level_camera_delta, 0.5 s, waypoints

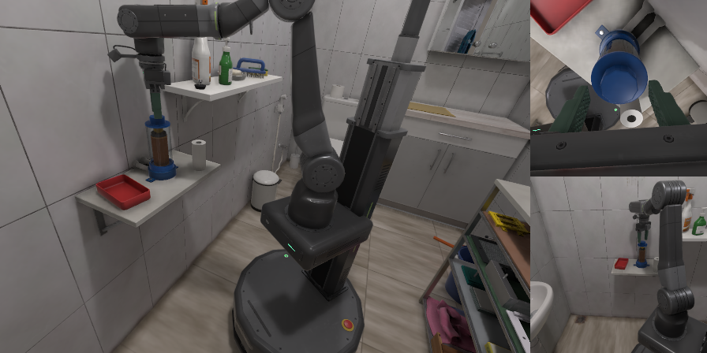R -300 227 746, 1 100 -1, -43 1 90, 64. Base. Camera 443, 5 49 87, 99 -11 0

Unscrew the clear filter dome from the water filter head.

R500521501500503500500
